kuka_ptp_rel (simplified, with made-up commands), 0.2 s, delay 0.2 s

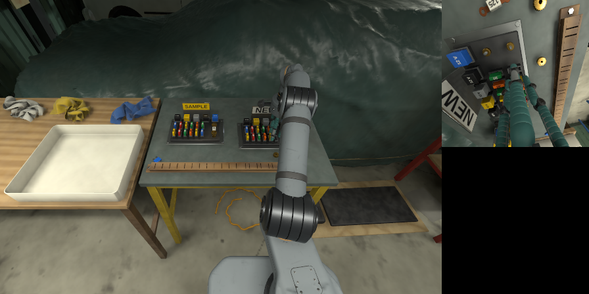R joints -7 20 62 48 -23 83 23, 705 -79 61, 0 2 -100, -86 -50 -1, 36. Torso joints 784. Base. Head 0 49. Camera 18 169 755, 66 0 -75, 0 -100 0

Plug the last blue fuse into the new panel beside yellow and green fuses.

PTP_REL {A1 0.41, A2 -0.54, A3 -0.81, A4 -0.26, A5 -0.51, A6 1.34, A7 -0.36}
GRIP(49.0)
